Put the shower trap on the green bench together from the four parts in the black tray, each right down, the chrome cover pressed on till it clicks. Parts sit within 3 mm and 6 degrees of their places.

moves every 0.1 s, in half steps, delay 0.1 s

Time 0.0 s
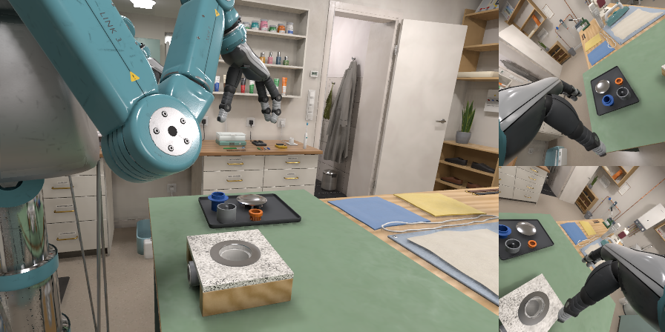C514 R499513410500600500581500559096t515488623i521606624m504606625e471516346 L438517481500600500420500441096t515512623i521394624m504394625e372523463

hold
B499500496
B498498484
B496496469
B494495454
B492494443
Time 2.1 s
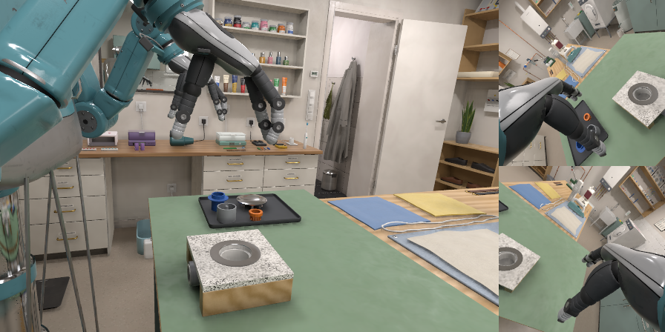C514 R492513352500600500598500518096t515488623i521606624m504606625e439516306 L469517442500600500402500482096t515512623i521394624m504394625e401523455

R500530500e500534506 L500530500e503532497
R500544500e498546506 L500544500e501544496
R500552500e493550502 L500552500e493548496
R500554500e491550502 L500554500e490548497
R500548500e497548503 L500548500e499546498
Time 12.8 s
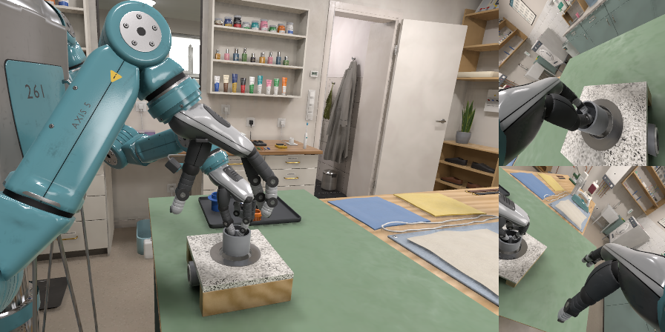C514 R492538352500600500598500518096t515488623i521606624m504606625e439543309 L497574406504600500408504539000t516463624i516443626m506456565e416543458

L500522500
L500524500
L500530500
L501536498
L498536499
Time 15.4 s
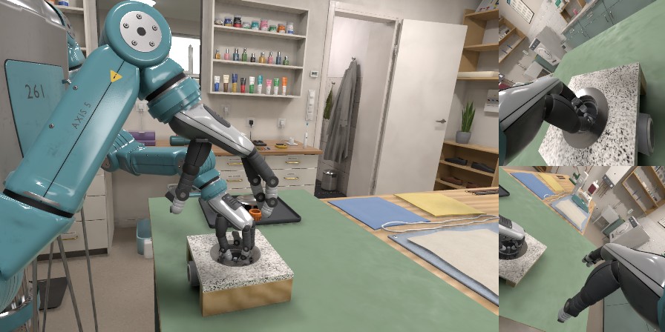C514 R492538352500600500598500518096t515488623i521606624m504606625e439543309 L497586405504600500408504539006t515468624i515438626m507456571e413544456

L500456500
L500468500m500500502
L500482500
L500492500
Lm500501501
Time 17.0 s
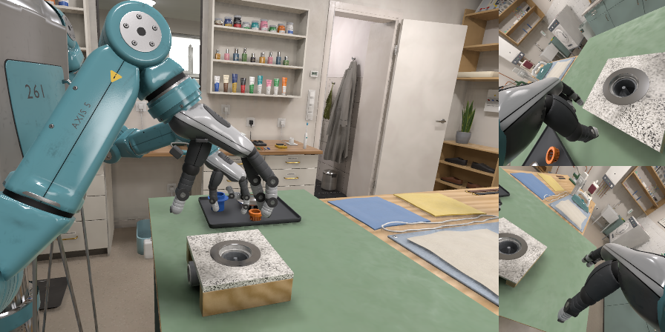C514 R492538352500600500598500518096t515488623i521606624m504606625e439543309 L491570438503600499401503512036t515488625i515418626m507457574e402542474

L478500610501476502500
L480500611499476502500
L480502611499476502500
L480502611502476501500
L480500611502476501500
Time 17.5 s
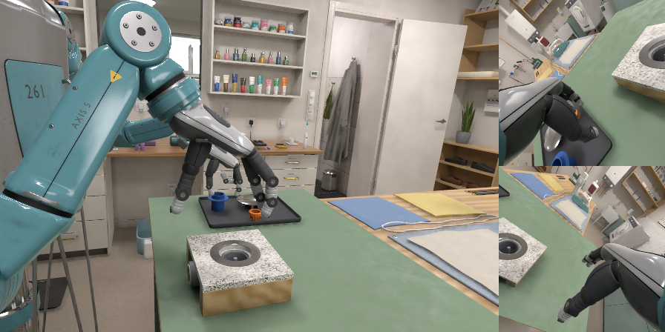C514 R492538352500600500598500518096t515488623i521606624m504606625e439543309 L485571468502600500400502490036t515488625i515418626m507457574e391537485

L480500611499476502500
L480502611499476502500
L478504608499476502500
L480508602501478502500
L485514575502484501500
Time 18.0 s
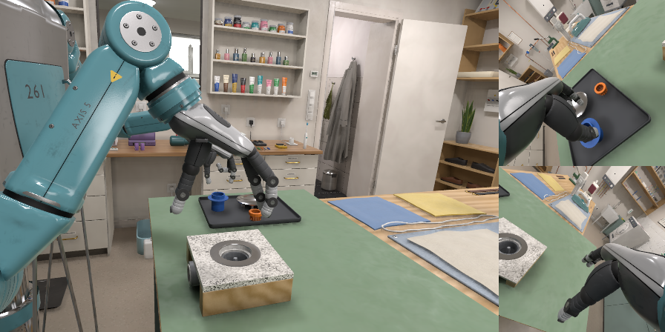C514 R492538352500600500598500518096t515488623i521606624m504606625e439543309 L479571496500600500405500469036t515488625i515418626m507457574e384531493

L492516543500490500500
L495512517500494500500
hold
L500500500
hold
hold
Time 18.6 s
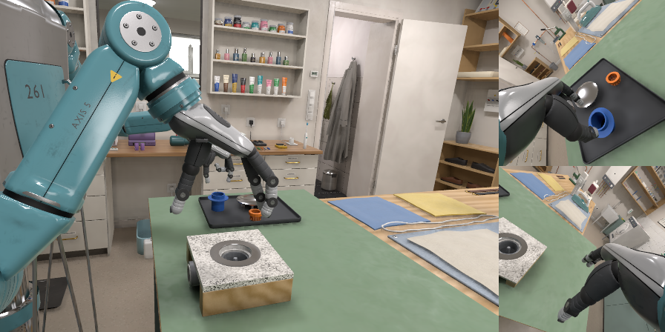C514 R492538352500600500598500518096t515488623i521606624m504606625e439543309 L478574502500600500407500464036t515488625i515418626m507457574e382530493

L500506500
L502516501
L502528501
L502536499
L501542498
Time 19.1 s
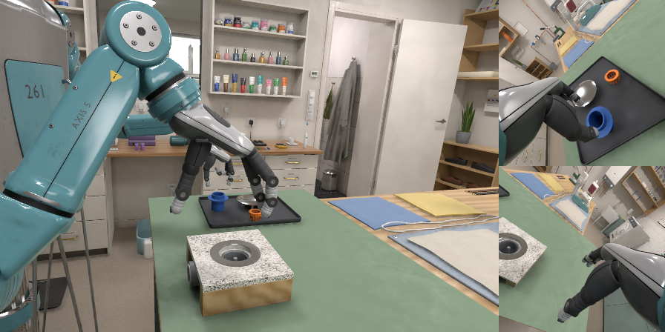C514 R492538352500600500598500518096t515488623i521606624m504606625e439543309 L478579502500600500407500464036t515488625i515418626m507457574e383532492

L500540500
L500532500
L500520500
L500510500
hold
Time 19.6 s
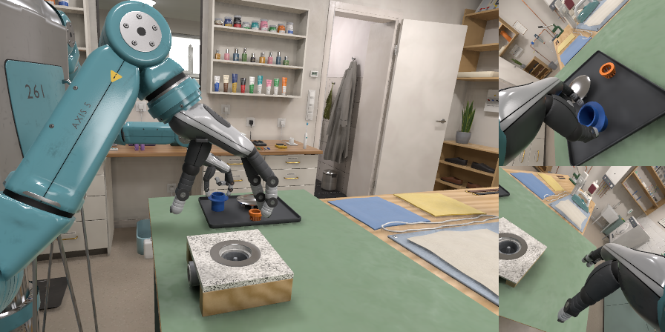C514 R492538352500600500598500518096t515488623i521606624m504606625e439543309 L478586502500600500407500465036t515488625i515418626m507457574e383534489

L500500500
hold
Lt500495500i500502500
Lt500493500i500504500
hold
Lt500495500i500506500
Lt500496500i500506500
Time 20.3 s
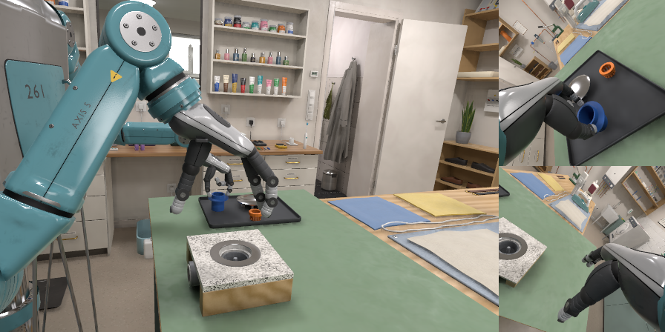C514 R492538352500600500598500518096t515488623i521606624m504606625e439543309 L478586502500600500407500465027t515482625i515422626m507457574e383534489

Lt500496500i500507500
Lt500501500i500503500
Lt500495499i501507499
Lt501490498i502511498m500500497
Lt501485497i502514497
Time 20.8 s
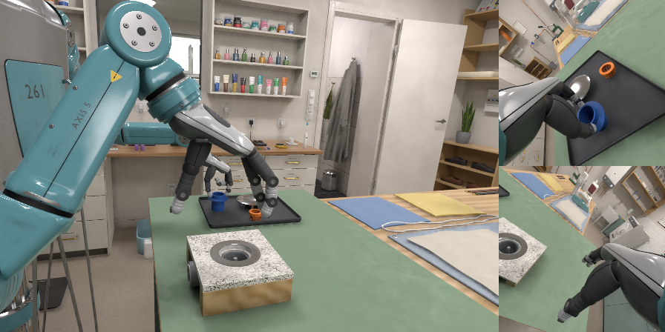C514 R492538352500600500598500518096t515488623i521606624m504606625e439543309 L478586502500600500407500465024t515481625i515427626m507457573e383534489

Lm500500497
L500492500t501485497i501515497m500500497
L500482500m500500497
L500466500m500500497
L500454500
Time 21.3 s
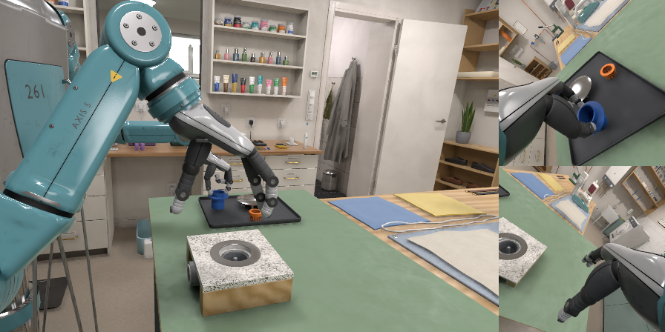C514 R492538352500600500598500518096t515488623i521606624m504606625e439543309 L478582502500600500406500465023t515480624i514427626m507457568e383533490

L500460500t501486498m500500497
L500474500
L500486500
Lt501486497m500499497
hold
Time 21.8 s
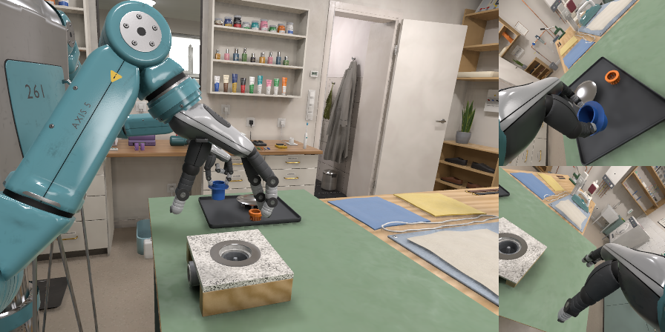C514 R492538352500600500598500518096t515488623i521606624m504606625e439543309 L478576502500600500407500464023t515480625i514427626m507456565e383531492

hold
L502486499500504500500
L502470492500506500500
L505448474502512501500
L510434451499518502500
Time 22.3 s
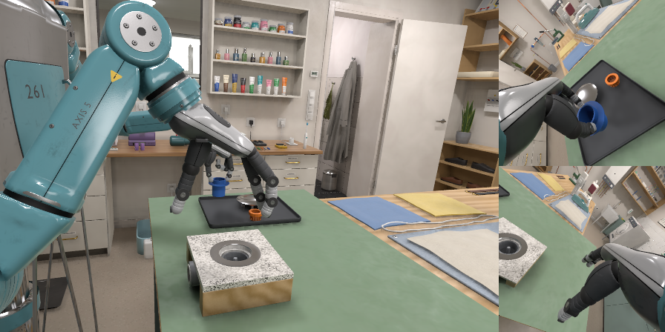C514 R492538352500600500598500518096t515488623i521606624m504606625e439543309 L479570500500600500405500469023t515480624i514427626m507456563e383529494

L515444425499522502500
L518468405499522502500
L518486397500522500500
L519494395498520499500
L519500395498520499500
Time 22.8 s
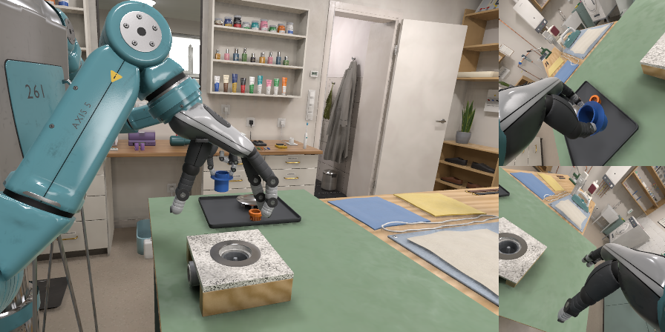C514 R492538352500600500598500518096t515488623i521606624m504606625e439543309 L483562476500600500401500488023t515480624i514427626m507456563e391532492

L521500396500522500500
L521500396499522502500
L521500396498522501500
L521500396498522499500
L519500395500522500500
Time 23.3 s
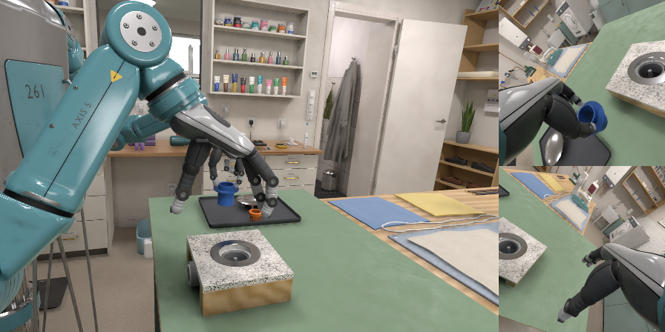C514 R492538352500600500598500518096t515488623i521606624m504606625e439543309 L489562448499600500400499508023t515480624i514427626m507456563e404537481

L519500395500522500500
L521500396500522500500
L521500396498522499500
L518502397498522499500
L518510399500520500500
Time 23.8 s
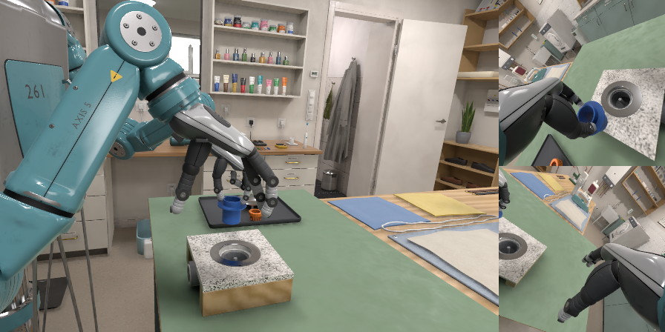C514 R492538352500600500598500518096t515488623i521606624m504606625e439543309 L494562420499600500404499528023t515480624i514427626m507456563e417539467

L518518405500520500500
L512524435498516499500
L505524466498510499500
L501516490
hold
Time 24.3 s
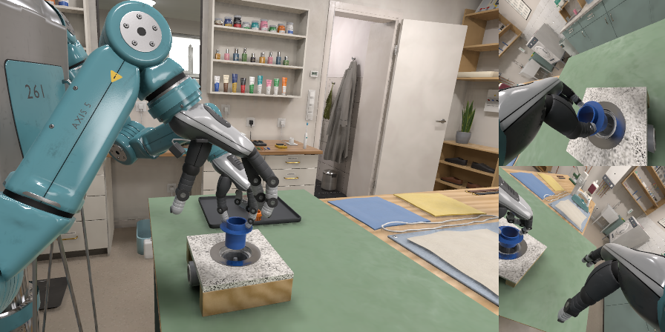C514 R492538352500600500598500518096t515488623i521606624m504606625e439543309 L497567405499600500408499539023t515480624i514427626m507456563e422539458

hold
hold
L500510500
L500522500
L500532500
L500536500499500498500
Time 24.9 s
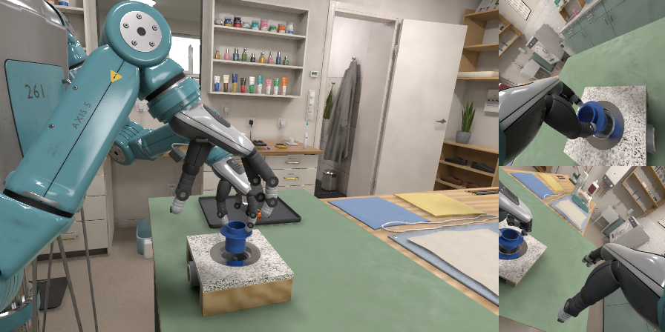C514 R492538352500600500598500518096t515488623i521606624m504606625e439543309 L497570405499600500408499539023t515480624i514427626m507456563e420540458

L500538500
L500536500
L500530500
L500522500
L500518500
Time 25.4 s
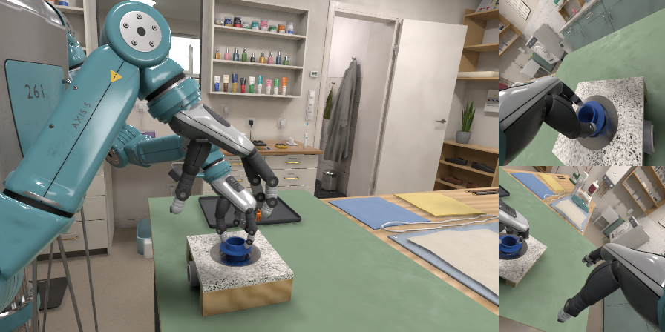C514 R492538352500600500598500518096t515488623i521606624m504606625e439543309 L497579405500600499408500539023t515480624i514427626m507456563e417542458

L500514500
L500514500
L500512500
L500508500
hold
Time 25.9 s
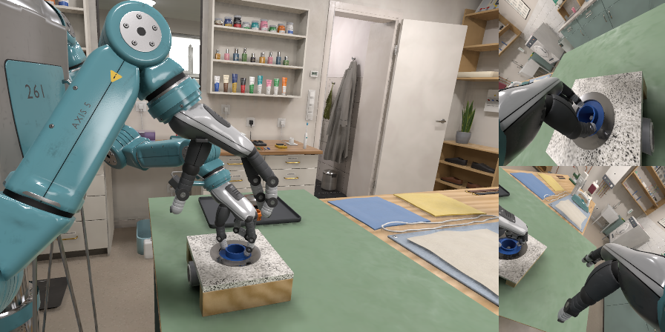C514 R492538352500600500598500518096t515488623i521606624m504606625e439543309 L497583405500600499408500539023t515480624i514427626m507456563e417542458

hold
L500498500t500489498i502511498
L500494500t500496500i501504500
L500486500t500501500i500499500
L500480500t500501500
L501474504500498500500t500502500i499498500
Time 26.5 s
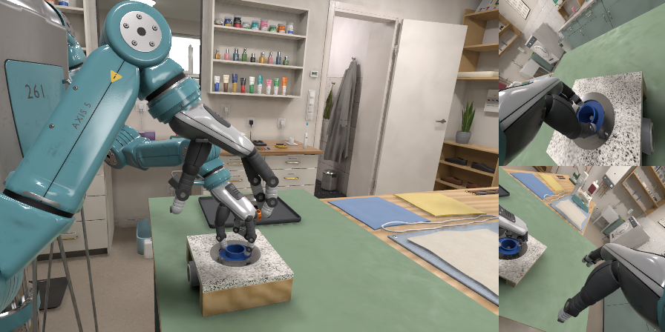C514 R492538352500600500598500518096t515488623i521606624m504606625e439543309 L497581405500600499408500539026t515481625i515426626m507456563e417542458

L502470515499494502500t500502500i500498500
L507466548500488500500t500506500i500494500m500500502
L513466580502482501500t500507500i500492500m500501506
L516478600502478501500t500505500i500494500
L518490607500478500500m500500506
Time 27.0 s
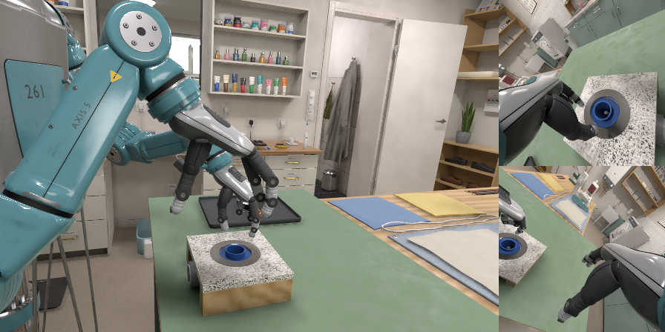C514 R492538352500600500598500518096t515488623i521606624m504606625e439543309 L499573417500600500404500529035t515488625i514419626m507456567e416540465

L518498609500480500500i501500500m499500506
L518500609500480500500
L518500609500478500500
L518500609502478501500e493482542
L518500607502478501500e493480540
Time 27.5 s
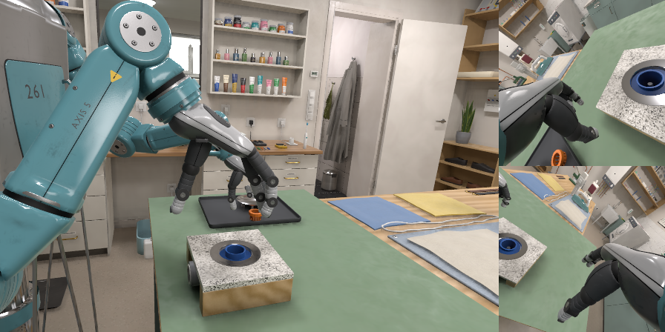C514 R492538352500600500598500518096t515488623i521606624m504606625e439543309 L503572446499600499400500510037t515489625i515418626m506457574e413536476

L518500607501478498500
L518502609501478498500
L518506609500478500500
L515520602502480501500
L515534589502480501500
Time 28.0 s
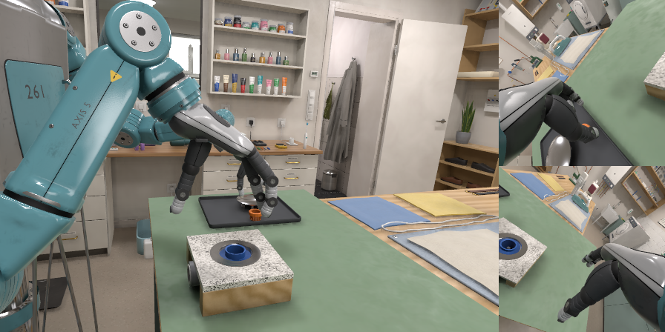C514 R492538352500600500598500518096t515488623i521606624m504606625e439543310 L508573475500600499401499490037t515489625i515418626m506457574e413532483

L509538558501484498500
L503534526501490498500
L500522506
hold
hold
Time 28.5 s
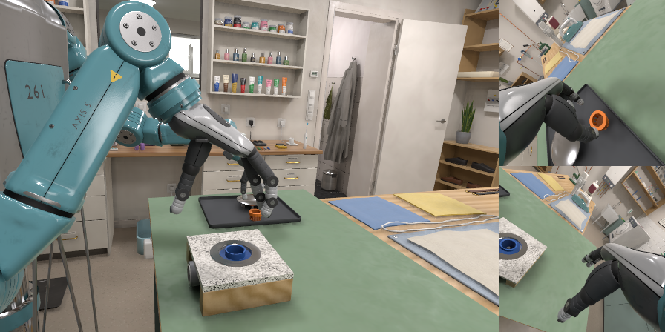C514 R492538352500600500598500518096t515488623i521606624m504606625e439543310 L510581486500600500402500480037t515489625i515418626m506457574e413532483

hold
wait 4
L501506498
L501514498
L500528500
L502538501
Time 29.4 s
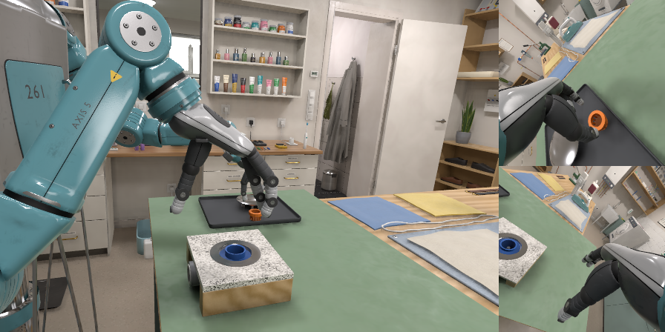C514 R492538352500600500598500518096t515488623i521606624m504606625e439543310 L510583485500600500402500480037t515489625i515418626m506457574e413533482

L502542501
L502540501
L500530500
L500520500
hold
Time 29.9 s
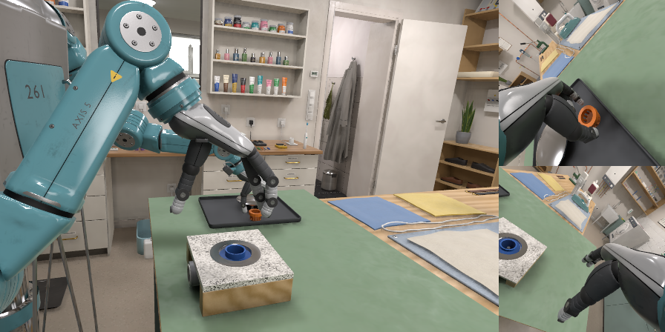C514 R492538352500600500598500518096t515488623i521606624m504606625e439543310 L510593486500600500402500480037t515489625i515418626m506457574e415534479

hold
hold
Lt500495500i500504500
hold
hold
Lt500496500i500506500
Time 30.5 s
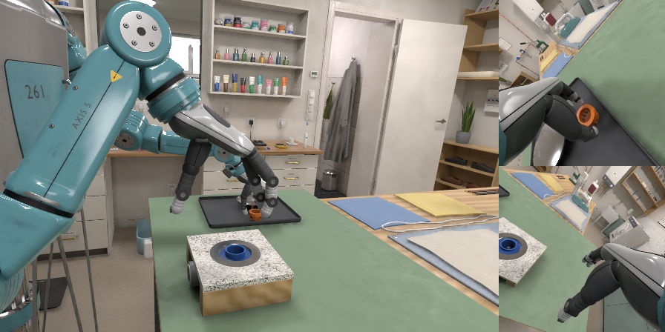C514 R492538352500600500598500518096t515488623i521606624m504606625e439543310 L510593486500600500402500480031t515485625i515421626m506457574e415534479

Lt500496500i500506500
Li500507500
Lt500496500
Lt500496499i500506499
Lt501491498i501510497m501500498
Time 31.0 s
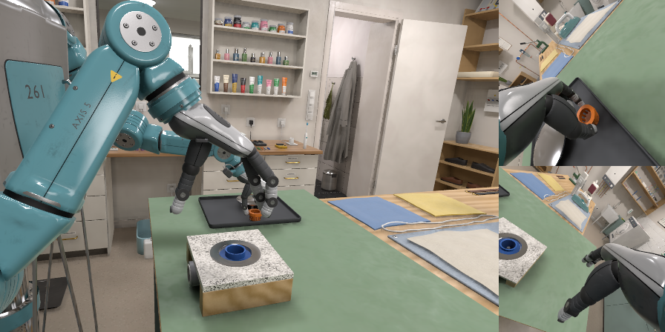C514 R492538352500600500598500518096t515488623i521606624m504606625e439543310 L510593486500600500402500480026t515482625i515426626m506457574e415534479

Lt501487497i501515496m501500497
L500496500t501486498i501513497
L500490500i501513498m500500497
L500474500t501486498m500500497
L500458500m500500497
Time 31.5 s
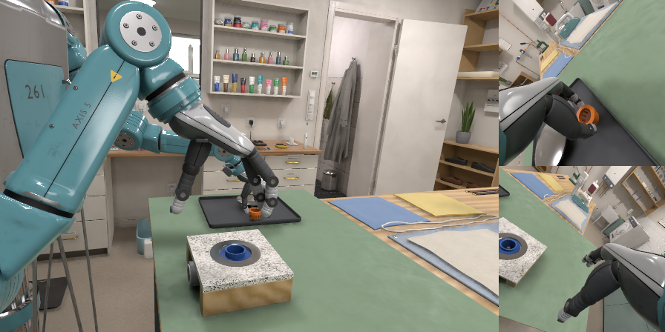C514 R492538352500600500598500518096t515488623i521606624m504606625e439543310 L510591485500600500402500480025t515482624i515428625m507457569e414534480

L499456502
L500466500m500500497
L500480500
hold
Lm500500497
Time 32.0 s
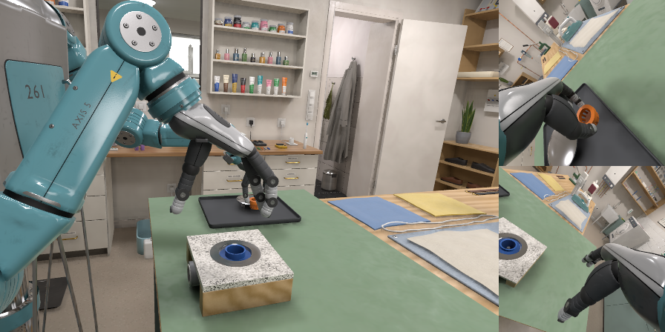C514 R492538352500600500598500518096t515488623i521606624m504606625e439543310 L510583486500600500402500480024t515482624i515428626m507457566e414533482

hold
hold
L501484498500502500500m500499499
L500466494500506500500
L497442472500514500500
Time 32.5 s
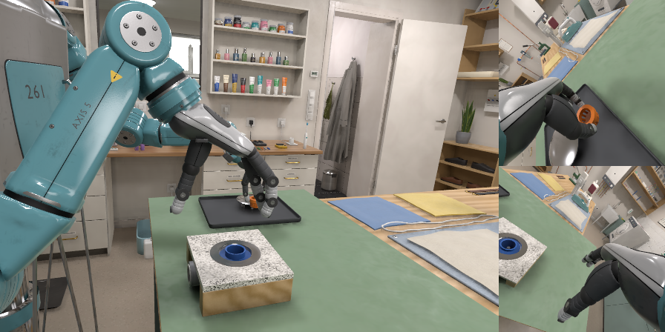C514 R492538352500600500598500518096t515488623i521606624m504606625e439543310 L510580485500600500402500482025t515482624i515428626m507456563e413532483

L492428446499518502500
L485440419499520502500
L482464400500522500500
L481486389500522500500
L482494387500522500500
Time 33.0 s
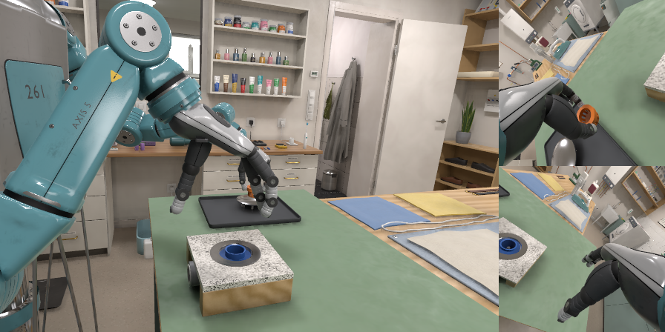C514 R492538352500600500598500518096t515488623i521606624m504606625e439543310 L506568464500600501400500501025t515482624i515428626m507456563e413533482

L482500385499522502500
L482500385499522502500
L482500385500520500500
L482500387500520500500
L482502387500522500500t499486498m500499500
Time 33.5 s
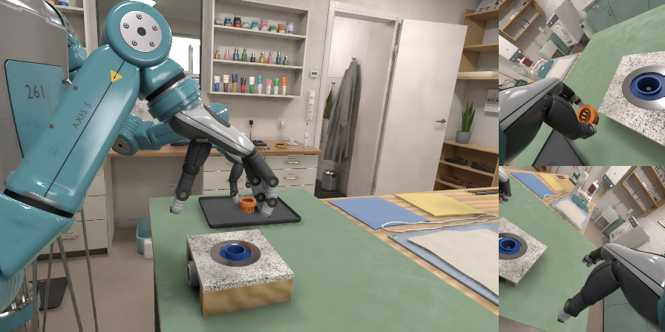C514 R492538352500600500598500518096t515488623i521606624m504606625e439543310 L502568433500600501402500520025t515482624i515428626m507456563e416538471

L482502387498522499500
L483508389498522501500
L485516398500520500500
L489524428500516500500
L494526463500510500500t502487498i502514497
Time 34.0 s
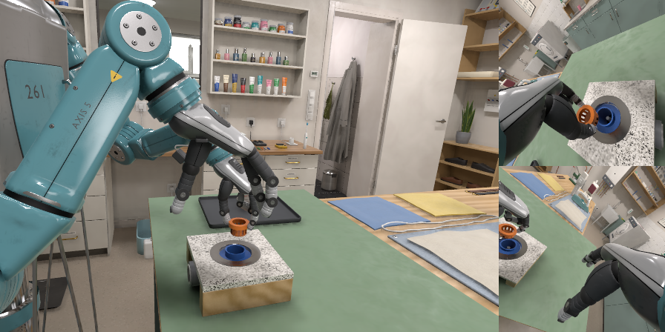C514 R492538352500600500598500518096t515488623i521606624m504606625e439543310 L498571406500600501407500538025t513482624i515428626m507455563e420540459

L497518487
hold
hold
hold
L498506501
L498512501
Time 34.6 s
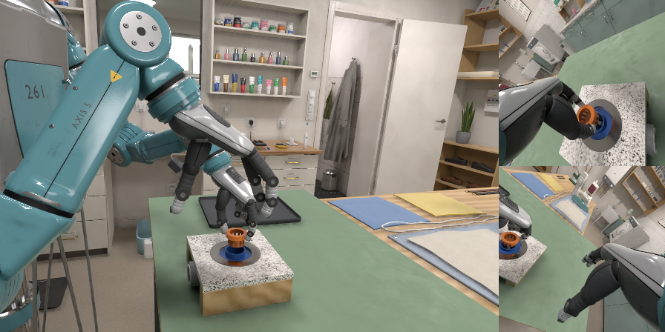C514 R492538352500600500598500518096t515488623i521606624m504606625e439543309 L497573405500600501408500539025t514482624i515428626m507455563e419541458

L498516499
L500518500
L500518500
L500516500
L500516500t503486497i502513497
